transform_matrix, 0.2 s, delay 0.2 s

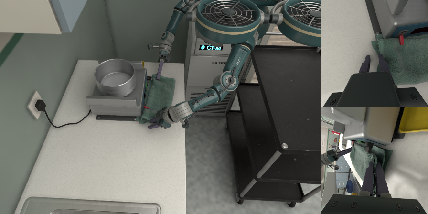R 400 207 942, 18 85 -50, 14 -53 -84, 6. L 412 493 930, 56 -24 -79, -17 -97 17, 22. Camera 338 1072 1796, 4 -62 -79, -100 -5 0
right matrix: 0.973 0.138 0.183 0.400 -0.085 -0.526 0.846 0.207 0.213 -0.839 -0.500 0.942; gripper: 0.006
left matrix: 0.809 -0.168 0.563 0.412 -0.036 -0.971 -0.238 0.493 0.587 0.173 -0.791 0.930; gripper: 0.022

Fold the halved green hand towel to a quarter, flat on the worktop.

right matrix: 0.974 0.137 0.183 0.400 -0.085 -0.526 0.846 0.207 0.212 -0.839 -0.501 0.942; gripper: 0.007
left matrix: 0.810 -0.168 0.562 0.412 -0.037 -0.971 -0.237 0.492 0.585 0.171 -0.793 0.929; gripper: 0.006
